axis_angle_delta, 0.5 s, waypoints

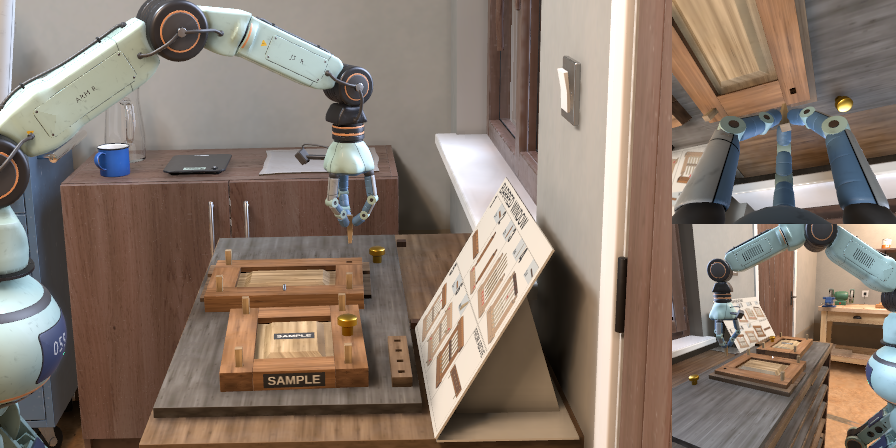R 555 266 138, 0 0 -100, 71 70 0, 9, tips 0 -12 146, 12 6 146, -11 6 146. Base. Camera 533 -1755 672, 0 97 -26, 100 0 -2

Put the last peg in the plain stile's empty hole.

position: -0.2 1.7 -1.5; rotation: 0.98 -0.16 0.10 0.4; gripper: 0.0; thumb: 0.0 0.7 -0.3; index: -0.7 -0.5 -0.4; middle: 0.7 -0.4 -0.4
base: 0.0 0.0 0.0
